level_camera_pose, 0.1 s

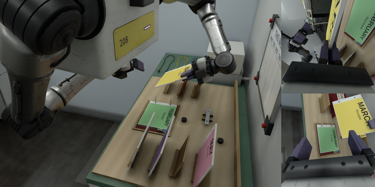R -48 436 904, 55 55 63, 83 -47 -31, 94. L 179 463 891, -87 44 23, 38 89 -24, 6. Base. Camera 721, -1 52 85, 100 2 0
R488609476555555563583453469094 L545616473413544523538589476006 B500500500

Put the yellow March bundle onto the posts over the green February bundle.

L536625469409531526526594478000
